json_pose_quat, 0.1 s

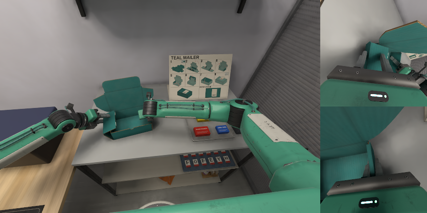R 642 18 24, 53 11 -84, 19 -98 0, 9. L 595 249 82, 57 -45 -68, 15 -76 63, 42. Base. Head -6 46. Camera 133 -7 625, 69 -7 -72, -10 -100 0
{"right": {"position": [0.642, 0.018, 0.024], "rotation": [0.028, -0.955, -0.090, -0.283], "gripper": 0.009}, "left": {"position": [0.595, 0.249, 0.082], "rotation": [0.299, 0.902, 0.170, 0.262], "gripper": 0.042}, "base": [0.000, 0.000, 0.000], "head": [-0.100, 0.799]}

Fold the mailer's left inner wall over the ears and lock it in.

{"right": {"position": [0.643, 0.020, 0.016], "rotation": [0.034, -0.951, -0.088, -0.294], "gripper": 0.007}, "left": {"position": [0.600, 0.228, 0.088], "rotation": [0.245, 0.911, 0.167, 0.286], "gripper": 0.048}, "head": [-0.098, 0.799]}
